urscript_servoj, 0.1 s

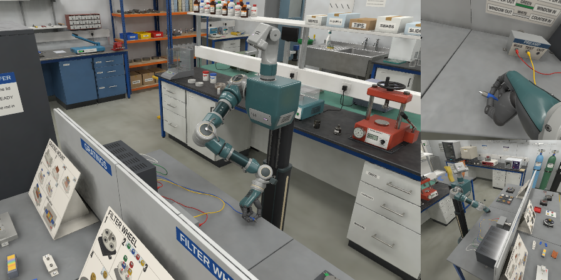R joints 65 -10 -130 99 -164 84 -18, 326 216 18, 10 42 -90, 97 -26 -2, 0, tips 18 36 106, 19 55 107, 6 45 62, -10 42 56, -22 42 51. Torso joints 845. Base. Camera 1209 961 946, -59 -69 -42, -77 64 1
servoj([1.1301, -0.1802, -2.2620, 1.7292, -2.8550, 1.4671, -0.3156])
rq_move(255)
set_thumb([0.018, 0.036, 0.106])
set_index([0.019, 0.055, 0.107])
set_middle([0.006, 0.045, 0.062])
set_ring([-0.010, 0.042, 0.056])
set_little([-0.022, 0.042, 0.051])
set_torso([0.845])
set_base([0.000, 0.000, 0.0000])

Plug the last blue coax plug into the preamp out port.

servoj([1.0622, -0.0740, -2.1306, 1.7947, -2.8430, 1.6181, -0.3080])
set_thumb([0.021, 0.049, 0.099])
set_index([0.022, 0.042, 0.099])
set_middle([0.006, 0.046, 0.061])
set_ring([-0.010, 0.043, 0.054])
set_little([-0.022, 0.042, 0.050])
set_base([0.000, 0.000, -0.0002])
